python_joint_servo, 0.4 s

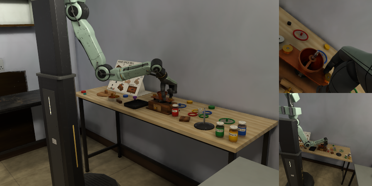R joints 62 16 88 30 -82 -53, 435 -426 925, 0 0 -100, 99 -13 0, 22, tips 20 27 149, 21 84 150, 8 52 90, -13 49 79. Torso joints 775. Base. Camera -938 -1375 1391, 73 64 -25, 65 -76 -3
arm.servo_j([1.079, 0.281, 1.532, 0.520, -1.427, -0.924])
arm.gripper.move(0.022)
arm.move_thumb(0.020, 0.027, 0.149)
arm.move_index(0.021, 0.084, 0.150)
arm.move_middle(0.008, 0.052, 0.090)
arm.move_ring(-0.013, 0.049, 0.079)
torso.move(0.775)
base.move(0.000, 0.000, 0.000)

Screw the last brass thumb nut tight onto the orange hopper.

arm.servo_j([1.088, 0.311, 1.490, 0.523, -1.414, -0.936])
arm.gripper.move(0.023)
arm.move_index(0.019, 0.087, 0.150)
arm.move_middle(0.008, 0.053, 0.089)
base.move(0.000, 0.000, -0.001)
